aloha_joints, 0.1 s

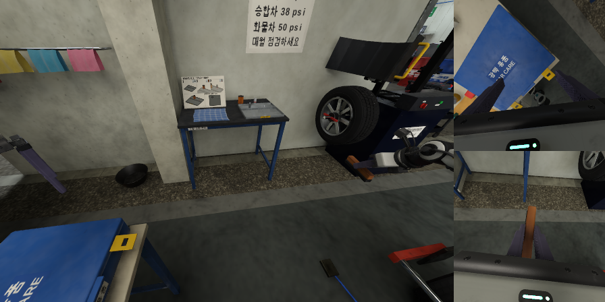R joints 93 77 -113 63 -70 33 -15, 572 -661 111, 64 -9 -76, -13 -99 0, 21. L joints 112 74 -87 109 -76 110 -92, 379 379 289, 0 0 -100, 77 -64 0, 128. Torso joints 375. Base. Camera 157 -12 559, 80 -11 -59, -13 -99 0
[1.951, 1.299, -1.517, 1.904, -1.324, 1.927, -1.612, 1.00, 1.617, 1.347, -1.965, 1.093, -1.221, 0.580, -0.268, 0.17, 0.375, 0.000, 0.000, 0.000]

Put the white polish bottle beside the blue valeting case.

[1.951, 1.299, -1.517, 1.904, -1.324, 1.926, -1.612, 1.00, 1.616, 1.348, -1.963, 1.092, -1.216, 0.582, -0.275, 0.00, 0.375, 0.000, 0.000, 0.000]
